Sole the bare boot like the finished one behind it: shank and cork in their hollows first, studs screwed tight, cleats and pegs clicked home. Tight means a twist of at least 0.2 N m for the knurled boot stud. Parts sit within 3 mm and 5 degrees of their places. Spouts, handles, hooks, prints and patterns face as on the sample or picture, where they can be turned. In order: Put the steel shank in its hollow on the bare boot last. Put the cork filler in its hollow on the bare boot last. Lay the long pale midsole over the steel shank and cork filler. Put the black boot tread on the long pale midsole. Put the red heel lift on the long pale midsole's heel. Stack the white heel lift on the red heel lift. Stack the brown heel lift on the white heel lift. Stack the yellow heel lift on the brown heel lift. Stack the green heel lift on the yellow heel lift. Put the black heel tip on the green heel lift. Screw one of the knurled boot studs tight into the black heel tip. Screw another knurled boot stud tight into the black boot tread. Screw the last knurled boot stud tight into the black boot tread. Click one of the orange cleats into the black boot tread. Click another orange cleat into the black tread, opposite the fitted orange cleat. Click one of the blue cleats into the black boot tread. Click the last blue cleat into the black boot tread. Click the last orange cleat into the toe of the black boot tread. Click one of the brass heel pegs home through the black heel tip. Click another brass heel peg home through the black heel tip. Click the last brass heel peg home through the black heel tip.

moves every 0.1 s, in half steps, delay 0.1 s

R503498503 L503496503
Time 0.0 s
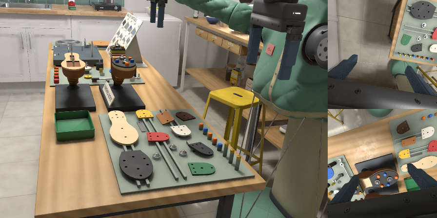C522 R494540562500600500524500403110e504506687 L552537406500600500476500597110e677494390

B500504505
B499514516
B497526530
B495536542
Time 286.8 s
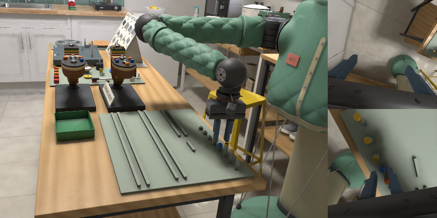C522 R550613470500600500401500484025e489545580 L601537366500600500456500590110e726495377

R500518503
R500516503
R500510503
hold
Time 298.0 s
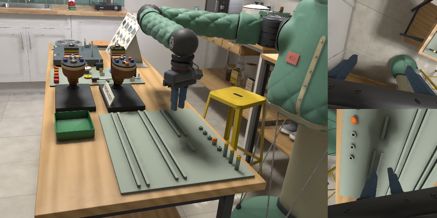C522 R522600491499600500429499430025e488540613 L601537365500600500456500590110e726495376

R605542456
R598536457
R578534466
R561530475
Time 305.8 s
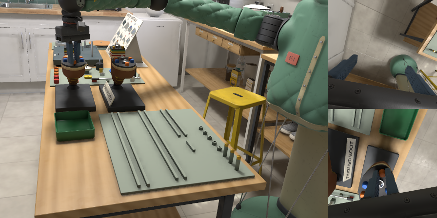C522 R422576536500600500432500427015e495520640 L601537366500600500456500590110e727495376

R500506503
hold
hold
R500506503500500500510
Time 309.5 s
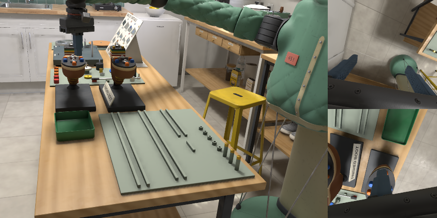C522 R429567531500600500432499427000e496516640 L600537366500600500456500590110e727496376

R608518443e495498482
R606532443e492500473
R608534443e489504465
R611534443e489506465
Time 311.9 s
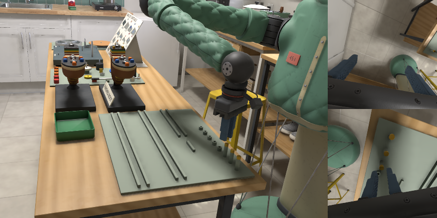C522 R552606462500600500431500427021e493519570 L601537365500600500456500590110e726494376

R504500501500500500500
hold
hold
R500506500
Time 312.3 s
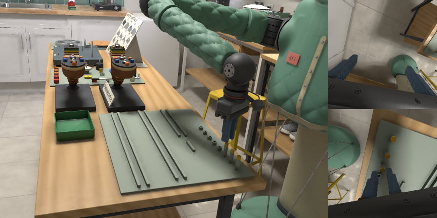C522 R553607462500600500432500427021e493520568 L601537366500600500456500590110e726494376

R500516500
R500522500
R500518503
R502510504
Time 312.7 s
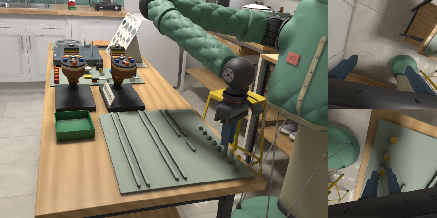C522 R553611461500600500432500427021e493522567 L601537365500600500456500590110e726494376

hold
hold
R501496501500500500479
hold
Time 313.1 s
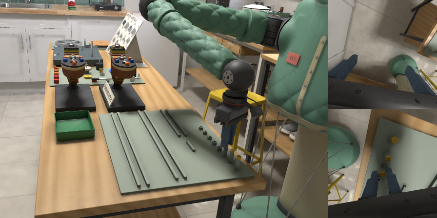C522 R553611461500600500432500427015e493522567 L601537366500600500456500590110e726494376

hold
R500498503
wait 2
R500484503
R500470503
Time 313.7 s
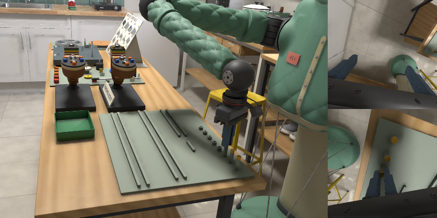C522 R553611461500600500432500427010e493522567 L601537366500600500456500590110e726494376

R500454503
R499444504
R489436512500502500500e502466518
R474434525500504500500
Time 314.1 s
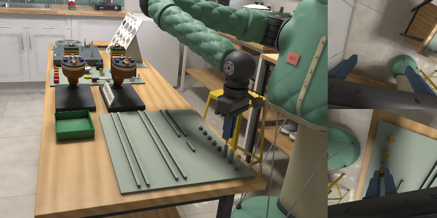C522 R553602462500600500431500427010e494516571 L601537366500600500456500590110e726495376

R449436548500504500500
R423440570500506500500
R412448582500506500500
R407450585500506500500e494488612
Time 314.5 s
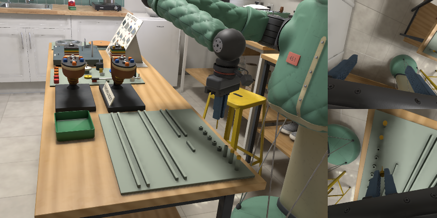C522 R543591470500600500429500429010e492512584 L601537365500600500456500590110e726494377

R408454584500506500500e499492606
R406454582501506501500e503492605
R408454581501506501500e506498599
R405452584500506500500e512498596
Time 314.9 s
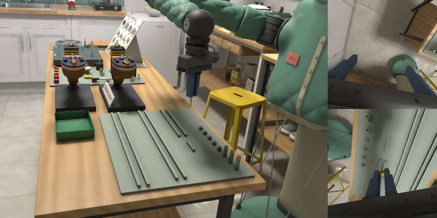C522 R521580490500600500426499433010e493509615 L601537366500600500456500590110e727495376

R407454585500506500500
R405454587501506501500
R409454582501506501500
R406452582500506500500e519504573
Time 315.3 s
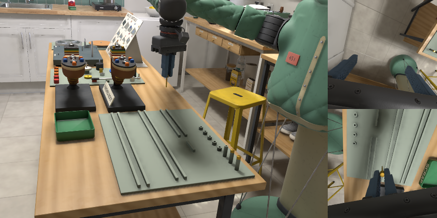C522 R504572505500600500423500436010e495509631 L601537366500600500456500590110e726495376

R408454584500506500500e521502569
R405454587501506501500e520504563
R404458588501506501500e519508556
R405464587500506500500e517508546
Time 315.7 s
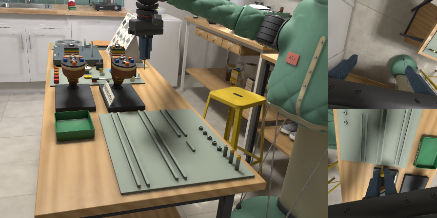C522 R484562522500600500421500439010e500510648 L601537366500600500456500590110e726495376

R405470584500506500500e516510542
R402476587501506501500e514512538
R402480587501506501500e512514534
R402482587501506501500e509512525
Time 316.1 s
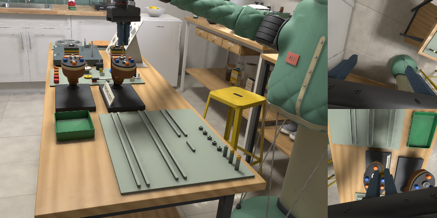C522 R461556543500600500418500443010e506512662 L601537366500600500456500590110e726495376

R404484588500506500500e508512521
R402484590499506501500e506510517
R400484590500506503500e503506508
R400486590501506501500e500508503
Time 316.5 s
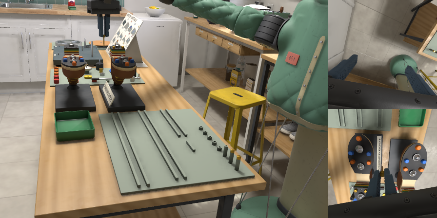C522 R440553561500600499415500447010e508514667 L601537366500600500456500590110e727495376

R400488590501506501500e496504493
R402494587501506501500
R408504584501506501500
R416518575500506503500
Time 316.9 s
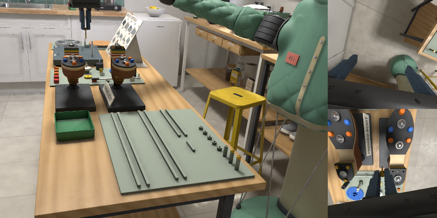C522 R419551579501600500413501450010e508516667 L601537366500600500456500590110e726495376

R434528559
R451530544
R467524529
R482514519500502500500
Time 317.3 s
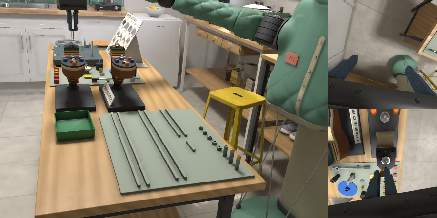C522 R406557591500600500412500452010e507519667 L600537366500600500456500590110e727496376

R495504509
R500500503
hold
hold
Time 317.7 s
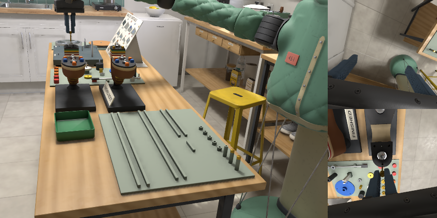C522 R404559593500600500412500453010e507519667 L601537366500600500456500590110e727496376

hold
hold
hold
R503496500
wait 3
R501504501501500501500
R501510501503500503500e494498489
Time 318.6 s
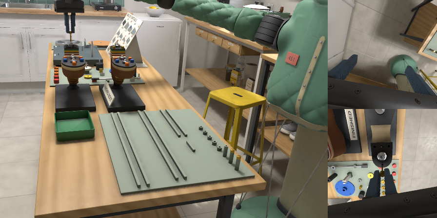C522 R404559592500600500412500453010e507519666 L600537366500600500456500590110e727495376

R501514501503500503500
R501512501
R503516503501500501500
R503514503
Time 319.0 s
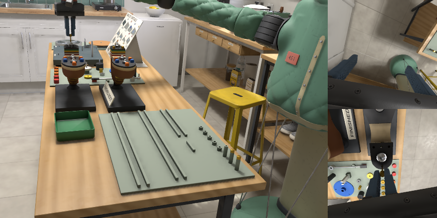C522 R404563592498600502412499453010e507519667 L600537366500600500456500590110e727495376

R501516501
R503516500
R503516500
R501514501
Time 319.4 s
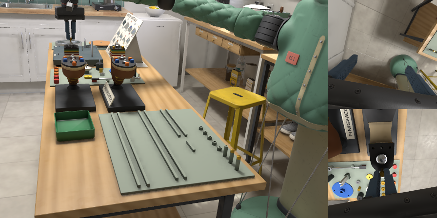C522 R405566592498600502412500453010e507521667 L601537366500600500456500590110e727495376

hold
hold
hold
R501502501500500500510
R501502501500500500508
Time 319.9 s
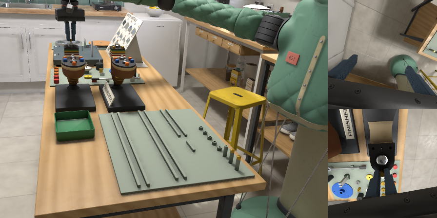C522 R404567592498600502412500453010e507521667 L601537366500600500456500590110e726495376

hold
hold
R501490501497500500500
R503484500
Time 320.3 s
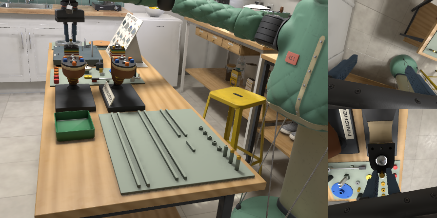C522 R404568592499600502412500453018e507521667 L600537366500600500456500590110e727495376

R501480501496500499500
R501482501
R501486501499500499500
hold
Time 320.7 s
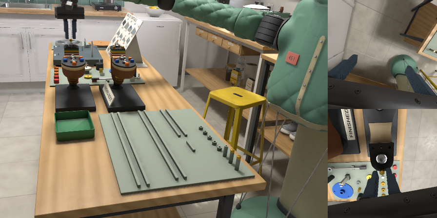C522 R404565592499600500412500453018e507521667 L601537366500600500456500590110e727495376

hold
R503496503500500500482
hold
hold
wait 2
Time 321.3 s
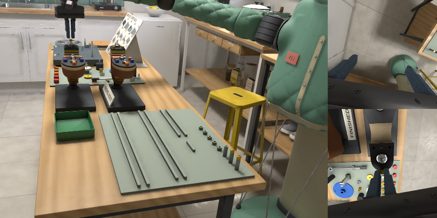C522 R404564592500600500412500453000e507521667 L601537366500600500456500590110e727495376

hold
R501498501
R501506501
R501514501
R501520501
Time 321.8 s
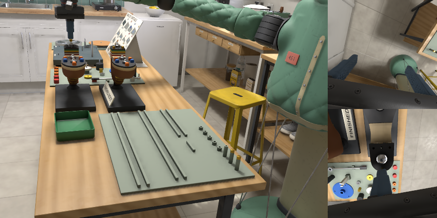C522 R404565592500600500412500453000e507521667 L601537366500600500456500590110e727495376

R501526501
R501534501
R501538501
R501534501
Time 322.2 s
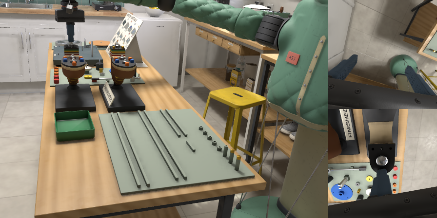C522 R404569592499600500412499453000e507523668 L601537366500600500456500590110e726495376

R501532501
R501534501
hold
hold
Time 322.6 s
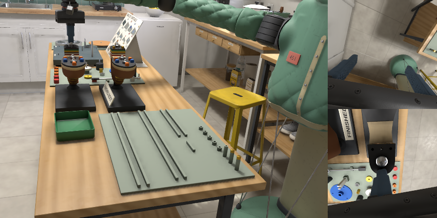C522 R404569592499600500412499453000e506523667 L601537366500600500456500590110e726495376

hold
R501520501e497498492
R501506501499500499521e497494492
R507478496499500499500
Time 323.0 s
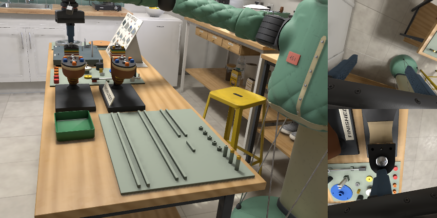C522 R404569592499600501412500453000e506522667 L601537366500600500456500590110e726494376

R518448487
R548438463499502501500
R579450439
R595474422500504500500
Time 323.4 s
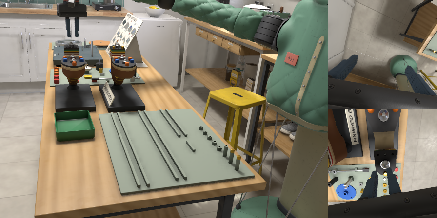C522 R413560585499600500411499454021e508519668 L600537366500600500456500590110e727496376

R596492415499504499500e494488486
R596506409499504499500
R596510412
R596510415499504499500
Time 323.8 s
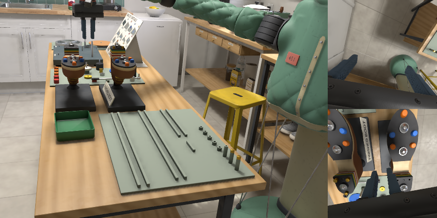C522 R430560568499600500410499456021e508517668 L601537366500600500456500590110e726495376

R598510416e485490469
R599512415500504497500
R599512412500504500500
R599512412500504500500
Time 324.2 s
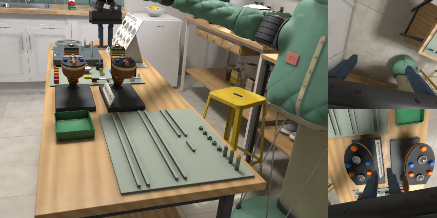C522 R453563548499600500409499459021e506515663 L601537366500600500456500590110e726495376

R596514415499504499500e477490448
R596518415e477486443
R595522416499504499500e475488436
R596528418e474494432
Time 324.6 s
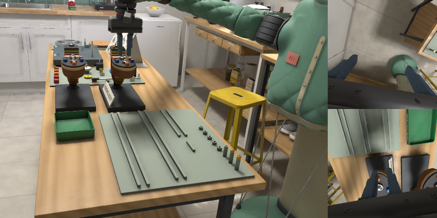C522 R470566532499600500408499461021e503513656 L601537365500600500456500590110e726495376

R594532421500504500500e472498425
R594538418e472498419
R592540419499504499500e473500412
R592540419e474504407
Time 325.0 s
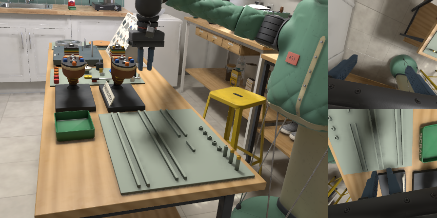C522 R492575512499600500407500464021e497511638 L601537365500600500456500590110e726495376

R592540419499504499500e476506403
R594540421e478506397
R592540422500504500500e481508395
R594540421e485510384
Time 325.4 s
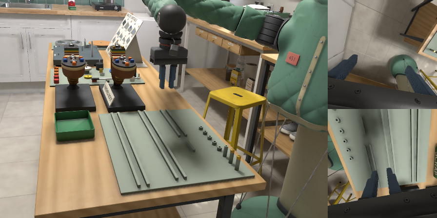C522 R509582496500600500406500466021e493511623 L601537365500600500456500590110e726495376

R591540421499504499500e489512386
R594540418e495512377
R589538422497504500500
R589540422499504501500
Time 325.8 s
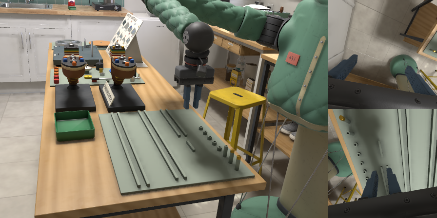C522 R528591478500600500405500468021e491512600 L601537365500600500456500590110e726495376

R589540422
R588538424499502499500e514522379
R580536432499504499500
R566532444
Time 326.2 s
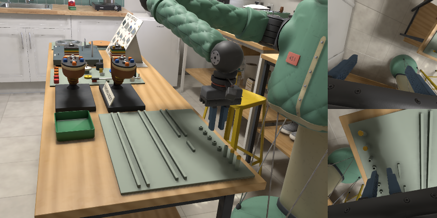C522 R546600462500600500404500470021e493515575 L601537365500600500456500590110e726495376

R551528457
R533518473
R522512485
hold
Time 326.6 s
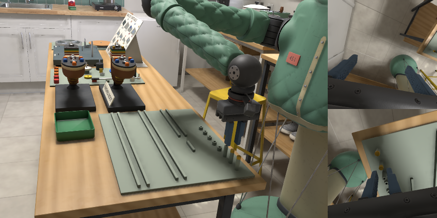C522 R555606453500600500404500471021e496518561 L601537365500600500456500590110e726494377

R503500500
hold
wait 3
R500496503
R499496504
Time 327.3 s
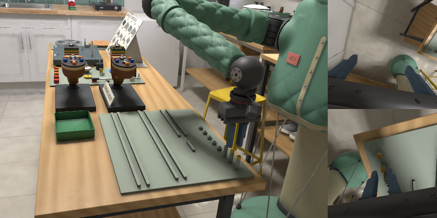C522 R556607453500600500404500471021e496519559 L601537365500600500456500590110e726494377

R499496504
hold
hold
R501508501
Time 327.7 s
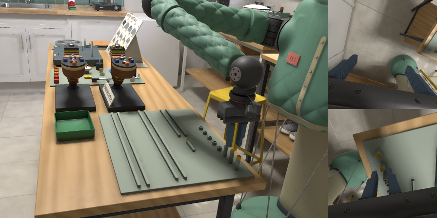C522 R556606453500600500404500471021e496519560 L601537366500600500456500590110e726494377

R500518500
R500522500
R500518503
R502510504
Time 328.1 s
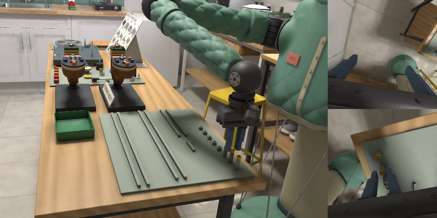C522 R556611452500600500404500471021e496522559 L601537365500600500456500590110e726494377

hold
hold
R501496501500500500479
hold
R500498503
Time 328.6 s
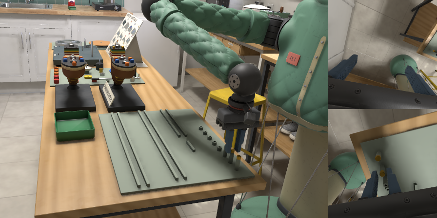C522 R556611453500600500404500471013e496522559 L601537366500600500456500590110e726494377

hold
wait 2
R501486501
R501470501
R500454503e506478497
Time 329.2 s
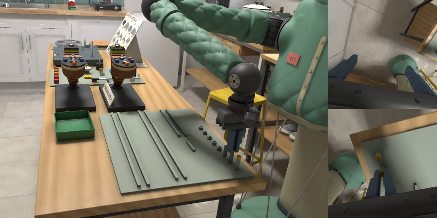C522 R556610452500600500404500471010e496521559 L601537366500600500456500590110e726494377

R500446506
R492438512
R478436523500498500500
R451438544500496500500
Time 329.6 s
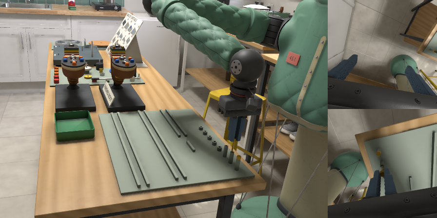C522 R555600453500600500404500471010e496515561 L601537365500600500456500590110e726494377

R427442566500494500500
R412450582500494500500e482486604
R409456585500494500500e485488609
R411458584500494500500e491494604
